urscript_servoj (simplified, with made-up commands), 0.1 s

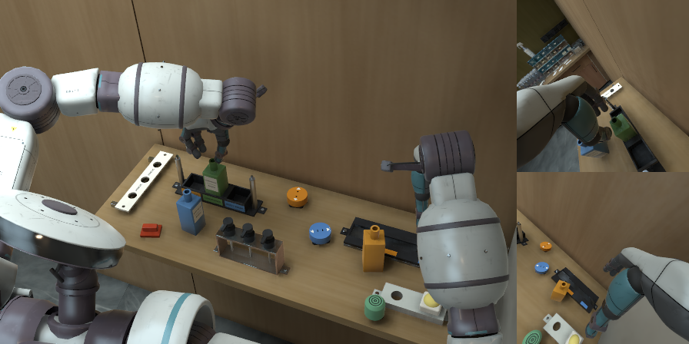R joints -2 81 78 112 89 -93 13, 532 -604 281, 1 0 -100, 100 0 1, 119, tips 21 -14 152, 30 130 154, 6 130 155. L joints 153 6 -105 89 96 -113 145, 721 -85 178, 1 3 -100, -33 -94 -3, 36, tips 21 -30 153, 34 -86 154, 9 -86 154. Torso joints 277. Camera -487 -535 1301, 70 19 -68, 20 -98 -7
right: servoj([-0.0288, 1.4160, 1.3631, 1.9490, 1.5529, -1.6270, 0.2270])
right: rq_move(0)
right: set_thumb([0.021, -0.014, 0.152])
right: set_index([0.030, 0.130, 0.154])
right: set_middle([0.006, 0.130, 0.155])
left: servoj([2.6663, 0.1030, -1.8278, 1.5577, 1.6694, -1.9669, 2.5390])
left: rq_move(179)
left: set_thumb([0.021, -0.030, 0.153])
left: set_index([0.034, -0.086, 0.154])
left: set_middle([0.009, -0.086, 0.154])
set_torso([0.277])

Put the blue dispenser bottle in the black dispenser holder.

right: servoj([-0.0277, 1.4174, 1.3644, 1.9482, 1.5534, -1.6286, 0.2274])
left: servoj([2.7078, 0.1623, -1.8068, 1.6984, 1.7364, -1.9668, 2.6257])
set_torso([0.276])
